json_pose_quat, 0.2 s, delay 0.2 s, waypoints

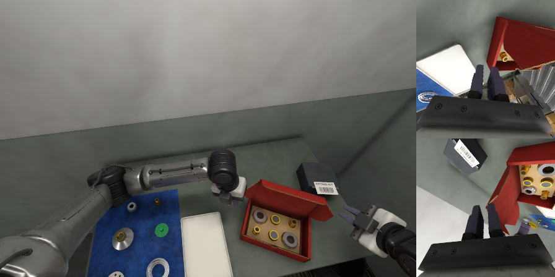R 607 -140 227, 49 54 -69, -83 3 -56, 12. L 483 147 151, 7 -25 -97, 30 -92 26, 12. Base. Camera 221 48 767, 52 40 -76, 61 -79 0
{"right": {"position": [0.607, -0.140, 0.227], "rotation": [0.397, -0.697, 0.597, -0.010], "gripper": 0.012}, "left": {"position": [0.483, 0.147, 0.151], "rotation": [0.130, 0.979, 0.155, 0.015], "gripper": 0.012}, "base": [0.000, 0.000, 0.000]}

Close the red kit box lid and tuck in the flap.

{"right": {"position": [0.610, -0.148, 0.215], "rotation": [0.279, -0.556, 0.782, 0.036]}, "left": {"position": [0.529, 0.160, 0.176], "rotation": [0.138, 0.977, 0.161, -0.031], "gripper": 0.011}, "base": [0.000, 0.000, -0.001]}
